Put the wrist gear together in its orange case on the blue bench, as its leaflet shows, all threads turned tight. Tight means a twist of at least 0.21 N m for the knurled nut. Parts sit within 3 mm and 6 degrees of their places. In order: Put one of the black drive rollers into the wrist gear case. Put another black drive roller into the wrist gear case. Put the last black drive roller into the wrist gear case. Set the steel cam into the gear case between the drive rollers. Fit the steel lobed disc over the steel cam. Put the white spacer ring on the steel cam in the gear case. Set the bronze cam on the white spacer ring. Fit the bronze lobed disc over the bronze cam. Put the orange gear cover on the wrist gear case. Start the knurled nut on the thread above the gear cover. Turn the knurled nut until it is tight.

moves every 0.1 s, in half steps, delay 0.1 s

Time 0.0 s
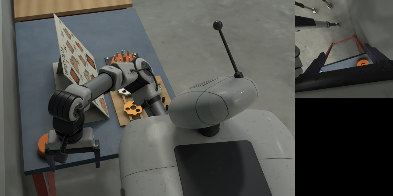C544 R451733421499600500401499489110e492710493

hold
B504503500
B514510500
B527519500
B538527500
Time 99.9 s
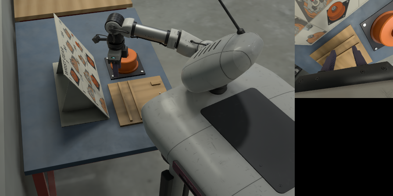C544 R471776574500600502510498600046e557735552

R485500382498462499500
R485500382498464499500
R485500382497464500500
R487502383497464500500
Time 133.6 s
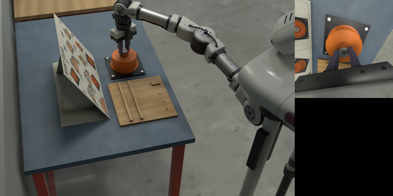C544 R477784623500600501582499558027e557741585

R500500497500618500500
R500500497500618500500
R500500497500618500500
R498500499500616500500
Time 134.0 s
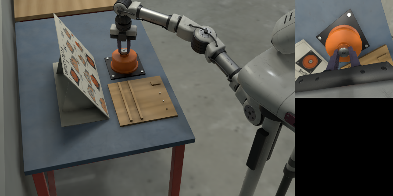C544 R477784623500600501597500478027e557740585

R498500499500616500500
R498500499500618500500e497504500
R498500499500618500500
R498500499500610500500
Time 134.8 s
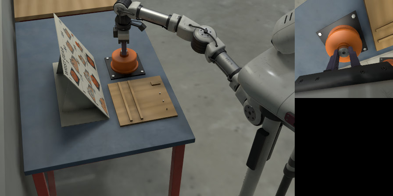C544 R477784623500600501502501400027e557740584

R498500499500446500500
R500500500500412500500
R502500501500394500500
R502500501500392500500
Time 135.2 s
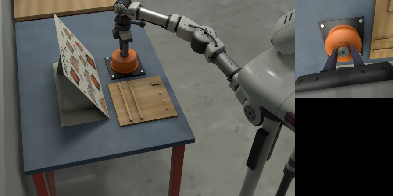C544 R477784623500600501545501411038e557740584

R500500500500392500500
R500500500500392500500
R500500500500392500500
R500500500500392500500
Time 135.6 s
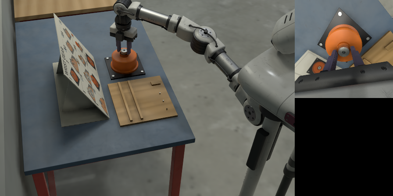C544 R477784623500600501594500467038e557741585

R500500500500392500500
R500500500500392500500
R500500500500392500500
R500500500500392500500
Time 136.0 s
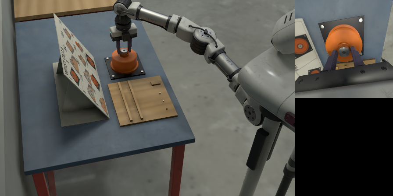C544 R477784623500600501591499542038e557741585

R500500500500390500500
R500500500500390500500
R500500500500392500500
R500500500500392500500
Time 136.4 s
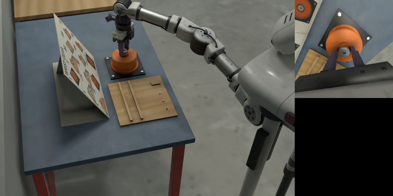C544 R477784623501600501535499594038e557742585

R500500500500392500500
R500500500500392500500
R500500500500392500500
R500500500500392500500
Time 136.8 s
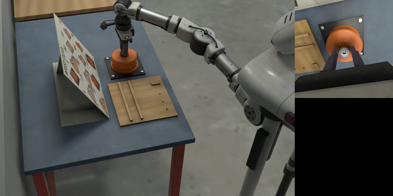C544 R477784623500600501460499592038e557742585

R500502500500392500500
R500502500500392500500
R500500500498392499500
R500498500498398499481
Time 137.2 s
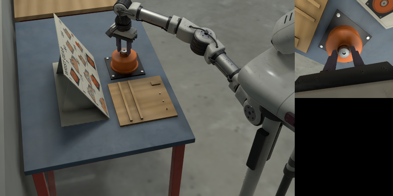C544 R477784623500600501408500538038e558743585

R500500500500432500500
R500500500500470500500
hold
hold
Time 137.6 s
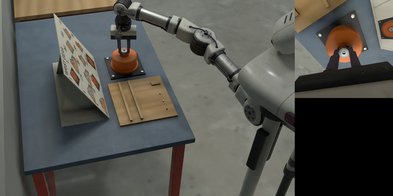C544 R477784623500600501400500499027e557743585

R499500502500500500500
hold
R499500502500500500490
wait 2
R499500502500542500500
R499500502500582500500
R500500500500602500500
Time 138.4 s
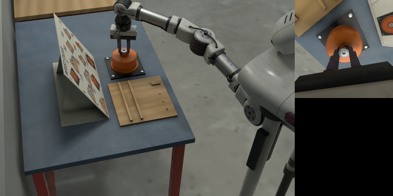C544 R477784623500600501401500516027e557743585

R500500500500604500500
R500500500500604500500
R500500500500604500500
R500500500500602500500
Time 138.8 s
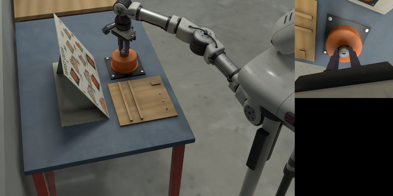C544 R477784623500600501437500578027e557743585

R500500500500602500500
R500500500500602500500
R501500498500604500500
R501500498500602500500
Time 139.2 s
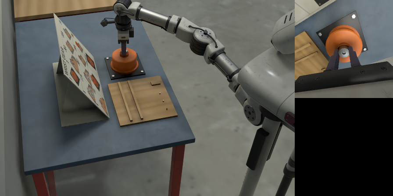C544 R477784623500600501505499600027e557742585

R501500498500602500500
R501500498500602500500
R501500498500604500500
R501500498500602500500
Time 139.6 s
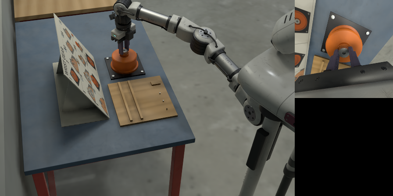C544 R477784623500600501571499571027e557742585

R500500497500598500500
R500500497500580500500
R500500497500560500500
R500500497500548500500
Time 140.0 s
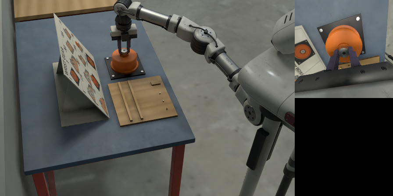C544 R477785623500600501599500516027e557741585

R500500497500546500500
R500500497500546500500
R500500497500544500500
R500500497500534500500
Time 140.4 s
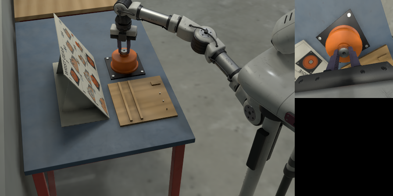C544 R477785623500600501599500483027e558741585

R500500497500522500500
R500500497498512499500
R500500500500498500500
hold
